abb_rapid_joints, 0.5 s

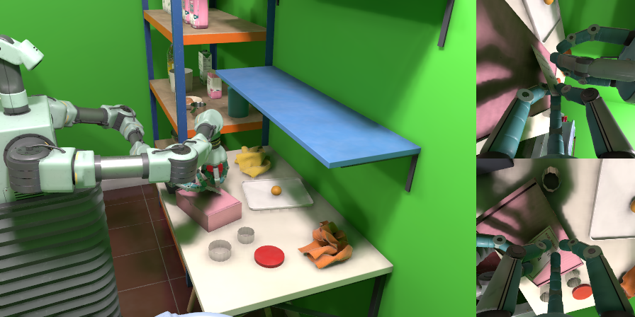R joints 84 12 -83 71 -137 107 -109, 607 -34 115, 13 3 -99, 69 -73 6, 15, tips 0 -16 147, 13 7 147, -13 7 146. L joints 71 29 -101 118 9 -60 -52, 545 -44 113, 72 -60 -34, 51 13 85, 0, tips 0 9 146, 6 -3 146, -6 -3 146. Torso joints 366. Base. Camera 133 -1230 846, 38 81 -44, 91 -42 1
T_ROB_R: MoveAbsJ [84.2,12.1,-82.8,71.5,-136.9,107.1,-109.0], vmax, fine, tool0;
T_ROB_R: g_MoveTo 14.5;
T_ROB_R: Set_thumb [0.0,-15.8,146.8];
T_ROB_R: Set_index [13.1,7.4,146.8];
T_ROB_R: Set_middle [-13.0,7.3,146.1];
T_ROB_L: MoveAbsJ [70.7,29.2,-101.1,117.6,9.1,-60.4,-52.4], vmax, fine, tool0;
T_ROB_L: g_MoveTo 0.0;
T_ROB_L: Set_thumb [0.0,9.0,146.1];
T_ROB_L: Set_index [5.8,-3.2,145.8];
T_ROB_L: Set_middle [-5.9,-3.2,145.9];
Set_torso [366.4];
Set_base [0.0,0.0,0.0];

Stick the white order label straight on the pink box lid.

T_ROB_R: MoveAbsJ [80.6,12.2,-83.6,71.9,-138.4,103.6,-106.9], vmax, fine, tool0;
T_ROB_R: g_MoveTo 14.8;
T_ROB_R: Set_thumb [0.0,-15.8,146.1];
T_ROB_R: Set_index [13.4,7.5,146.9];
T_ROB_R: Set_middle [-13.3,7.6,146.3];
T_ROB_L: MoveAbsJ [68.9,28.9,-101.9,117.2,6.5,-60.6,-51.1], vmax, fine, tool0;
T_ROB_L: Set_thumb [0.0,1.1,142.1];
T_ROB_L: Set_index [-3.5,2.1,139.6];
T_ROB_L: Set_middle [4.5,2.0,139.3];
Set_torso [365.6];
Set_base [-0.1,0.0,0.0];
